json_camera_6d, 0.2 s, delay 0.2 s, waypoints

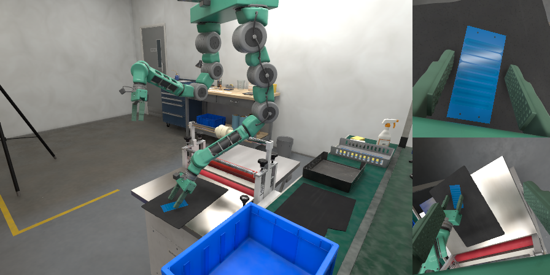R -345 -95 1177, -7 100 1, -56 -5 83, 104. L -158 310 1119, -54 84 1, -45 -30 84, 66. Base. Camera 1434, 0 -94 -33
{"right": {"position": [-0.345, -0.095, 1.177], "rotation": [-0.828, -0.055, -0.558, -0.555, -0.050, 0.830], "gripper": 0.104}, "left": {"position": [-0.158, 0.310, 1.119], "rotation": [-0.712, -0.447, -0.541, -0.452, -0.298, 0.841], "gripper": 0.066}, "base": [0.000, 0.000, 0.000]}

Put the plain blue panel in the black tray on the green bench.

{"right": {"position": [-0.344, -0.095, 1.176], "rotation": [-0.828, -0.055, -0.557, -0.555, -0.050, 0.830], "gripper": 0.104}, "left": {"position": [-0.157, 0.313, 1.119], "rotation": [-0.710, -0.444, -0.546, -0.459, -0.296, 0.838], "gripper": 0.066}, "base": [0.000, 0.000, 0.000]}
